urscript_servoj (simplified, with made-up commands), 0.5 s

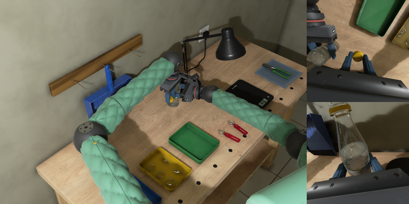R joints 71 8 -84 44 -21 29 -91, 1097 163 92, 41 89 -21, 91 -42 0, 57. L joints 81 31 -78 74 81 -94 98, 956 183 167, -1 -1 -100, -82 57 0, 31. Torso joints 750. Camera -235 324 1259, 73 -4 -68, -4 -100 2
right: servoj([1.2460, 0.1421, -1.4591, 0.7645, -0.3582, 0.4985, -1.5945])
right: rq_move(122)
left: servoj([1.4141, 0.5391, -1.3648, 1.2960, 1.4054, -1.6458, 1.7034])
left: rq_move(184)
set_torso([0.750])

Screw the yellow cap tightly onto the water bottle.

right: servoj([1.2480, 0.1448, -1.4603, 0.7700, -0.3595, 0.4956, -1.5938])
right: rq_move(132)
left: servoj([1.5409, 0.3284, -1.3343, 0.8896, 1.3972, -1.7222, 2.3810])
left: rq_move(195)
set_torso([0.748])
